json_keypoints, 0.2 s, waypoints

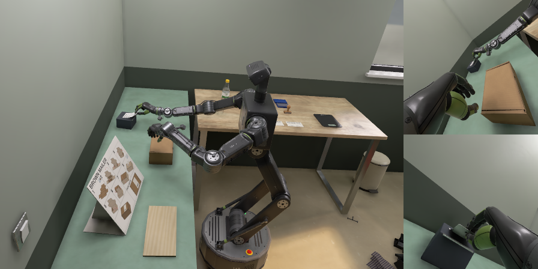R 799 -334 113, 82 -8 -57, 56 -5 82, 0, tips 15 41 123, 23 52 125, 6 52 125, -10 42 57, -22 41 51. L 582 117 195, 18 -29 -94, -48 81 -34, 21, tips 15 -29 124, 21 -64 125, 4 -64 125, -12 -65 122, -27 -67 109. Base. Camera 357 1644 1130, -1 -87 -50, -100 -4 9
{"right": {"points": [700.3, -324.9, 181.3, 793.0, -333.9, 105.0, 804.3, -335.0, 121.5], "thumb": [15.0, 41.0, 123.1], "index": [22.9, 52.4, 124.9], "middle": [6.0, 52.5, 124.6], "ring": [-10.3, 41.7, 56.6], "little": [-21.7, 41.1, 51.4]}, "left": {"points": [560.5, 151.8, 307.3, 572.2, 132.9, 187.6, 591.5, 100.1, 201.6], "thumb": [14.7, -28.9, 124.3], "index": [21.0, -64.4, 125.1], "middle": [4.2, -64.5, 124.9], "ring": [-12.4, -65.3, 121.7], "little": [-27.3, -67.3, 109.0]}, "base": [0.0, 0.0, 0.000]}

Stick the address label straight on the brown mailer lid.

{"right": {"points": [701.7, -324.1, 187.3, 794.4, -333.0, 110.9, 805.7, -334.0, 127.3], "thumb": [15.9, 48.0, 120.6], "index": [22.1, 47.5, 122.6], "middle": [5.8, 49.0, 123.1], "ring": [-10.2, 42.6, 55.6], "little": [-21.5, 41.6, 50.8]}, "left": {"points": [561.9, 152.0, 306.5, 573.3, 133.1, 186.9, 592.7, 100.3, 200.8], "thumb": [14.6, -29.2, 124.5], "index": [21.0, -64.4, 125.0], "middle": [4.2, -63.6, 124.3], "ring": [-12.4, -65.6, 121.7], "little": [-27.3, -67.1, 108.9]}}
